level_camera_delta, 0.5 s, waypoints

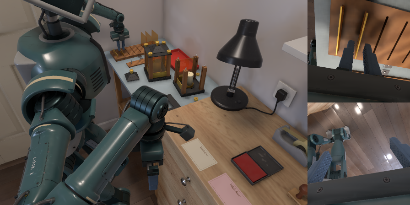R -10 522 345, 0 100 -1, 13 -1 -99, 110. L -214 758 1384, 1 100 2, 90 -2 44, 18. Base. Camera 1597, 0 67 75, 100 0 0

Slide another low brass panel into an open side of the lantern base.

R500500500 L500520500500499500500 B500500500
